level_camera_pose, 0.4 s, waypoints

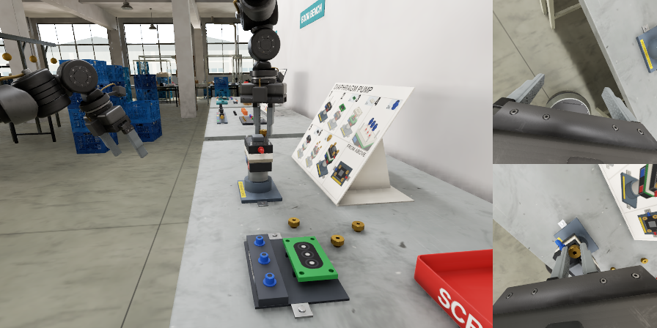R 43 143 760, 0 100 0, 95 0 -32, 21. L -311 187 734, 32 91 27, 81 -11 -58, 110. Base. Camera 298, -1 29 96, 100 2 0
R511536440500600500595500468021 L422547434532591527581489442110 B500500500

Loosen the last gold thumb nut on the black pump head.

R511536440500600500578500563000
